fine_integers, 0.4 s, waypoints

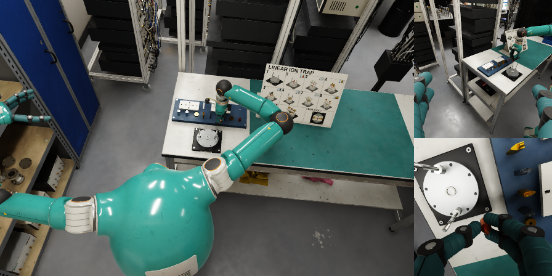R 403 -402 120, 0 -1 -100, 79 -61 0, 2, tips 0 -10 144, 12 9 146, -12 9 146. L 419 318 449, 35 -87 -34, -92 -38 2, 126, tips 0 75 145, 12 -74 147, -12 -74 147. Base. Camera -393 -2 1272, 51 -22 -83, -32 -95 5
40288,-40179,12000,28130,13810,-89,163,0,-984,14420,1151,866,14589,-1152,911,14615,41891,31776,44950,17919,-11788,12377,12610,0,7515,14544,1151,-7410,14652,-1152,-7410,14652,0,0,0

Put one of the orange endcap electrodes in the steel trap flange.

37519,-33930,8931,26666,16610,4,0,0,-102,14014,1152,185,14299,-1151,244,14333,41885,31794,44977,17920,-11790,12385,12610,0,7516,14543,1152,-7410,14652,-1151,-7410,14652,-10,-4,0
